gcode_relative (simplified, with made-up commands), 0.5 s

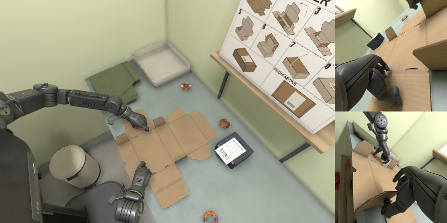R 401 -29 849, 24 29 -93, 58 72 38, 29, tips 12 10 91, 13 67 92, 5 37 63, -8 34 55, -18 33 51. L 481 191 807, 13 -15 -98, -65 74 -20, 29, tips 13 -11 91, 13 -67 91, 5 -37 63, -8 -34 56, -18 -33 50. Base. Camera 418 -267 1650, 23 49 -84, 89 -45 -2

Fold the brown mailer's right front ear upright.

T1 G91 G1 X-0.1 Y33.7 Z-23.2 A-1.1 B1.0 C0.0 S28.1
T1 M100 (thumb) 1.1 0.9 0.8
T2 G91 G1 X0.2 Y0.3 Z-0.2 A0.0 B0.0 C0.0 S31.1
